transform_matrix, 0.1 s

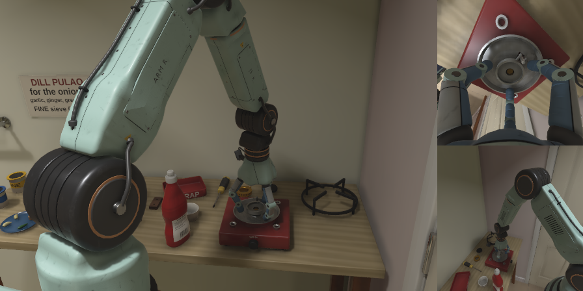R 419 -132 72, 4 1 -100, 25 -97 0, 67, tips 0 -42 147, 36 21 146, -35 20 146. Base. Camera -361 -308 598, 87 30 -40, 31 -95 -5
matrix: 0.966 0.254 0.044 0.419 0.254 -0.967 0.012 -0.132 0.046 0.000 -0.999 0.072; gripper: 0.067; thumb: 0.000 -0.042 0.147; index: 0.036 0.021 0.146; middle: -0.035 0.020 0.146
base: 0.000 0.000 0.000

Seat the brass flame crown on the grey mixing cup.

matrix: 0.964 0.263 0.044 0.420 0.263 -0.965 0.012 -0.131 0.046 0.000 -0.999 0.088; gripper: 0.068; middle: -0.036 0.020 0.146
